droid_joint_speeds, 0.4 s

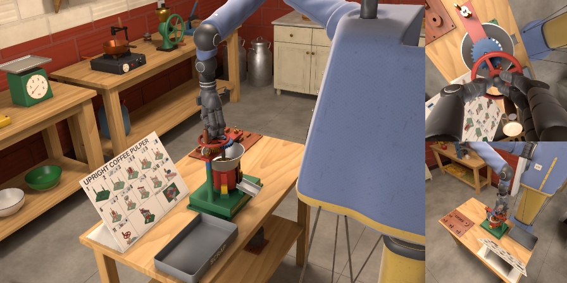R joints 110 36 -115 125 -70 8 30, 599 -141 318, -3 1 -100, -84 54 3, 9, tips 0 -16 174, 15 16 176, -15 14 176. Torso joints 801. Base. Camera -177 1094 1057, 47 -75 -47, -86 -50 -6

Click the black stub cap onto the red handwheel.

[0.04, -0.01, -0.02, 0.00, 0.01, 0.03, 0.00, 1.00, 0.000, 0.000, 0.000, 0.000, 0.000, 0.000, 0.000, 0.000, 0.000, -0.003, 0.000, 0.000, 0.000]
